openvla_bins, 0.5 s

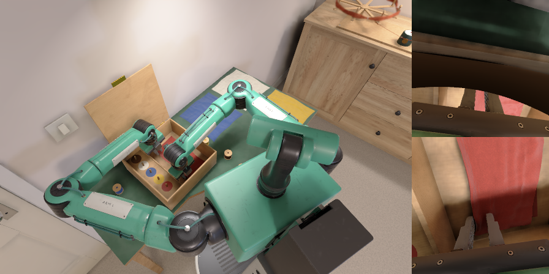R -93 171 1087, 11 49 87, 64 -70 31, 22. L -233 69 1157, 11 48 87, 64 -70 31, 15. Base. Camera 1019, -2 -58 -82

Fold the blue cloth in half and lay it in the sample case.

124 131 124 127 127 128 51 124 130 124 127 127 129 52 128 128 128
